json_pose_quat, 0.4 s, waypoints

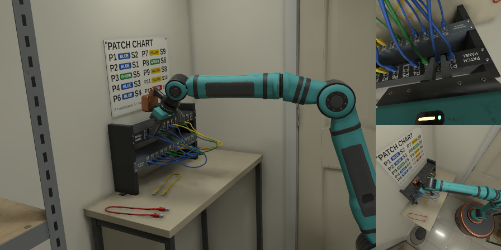R 844 298 231, 57 5 -82, -10 100 0, 13. Camera -175 1374 599, 60 -76 -23, -79 -61 -6
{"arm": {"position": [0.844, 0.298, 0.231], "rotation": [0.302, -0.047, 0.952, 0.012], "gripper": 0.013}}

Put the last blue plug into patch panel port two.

{"arm": {"position": [0.842, 0.299, 0.232], "rotation": [0.297, -0.049, 0.953, 0.014], "gripper": 0.028}}
